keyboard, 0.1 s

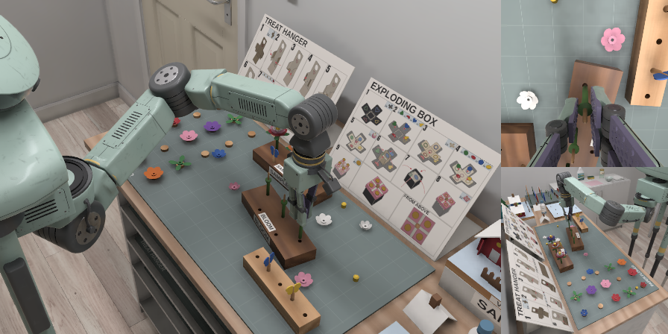R 119 826 825, 0 100 0, -81 0 -58, 13. Base. Camera 955, 1 65 76, 100 -1 0

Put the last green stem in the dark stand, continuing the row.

> f4 x5
